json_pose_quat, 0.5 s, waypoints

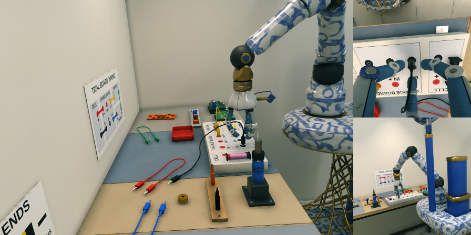R 435 219 882, -1 0 -100, 57 82 0, 31, tips 0 -23 147, 22 13 147, -19 11 147. Base. Camera 617 1077 1234, 4 -95 -31, -100 -2 -8
{"arm": {"position": [0.435, 0.219, 0.882], "rotation": [0.003, -0.296, -0.955, -0.001], "gripper": 0.031, "thumb": [0.000, -0.023, 0.147], "index": [0.022, 0.013, 0.147], "middle": [-0.019, 0.011, 0.147]}, "base": [0.000, 0.000, 0.000]}

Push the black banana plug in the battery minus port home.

{"arm": {"position": [0.436, 0.218, 0.884], "rotation": [0.003, -0.296, -0.955, 0.000], "gripper": 0.011, "thumb": [0.000, -0.011, 0.146], "index": [0.013, 0.008, 0.146], "middle": [-0.010, 0.006, 0.146]}}
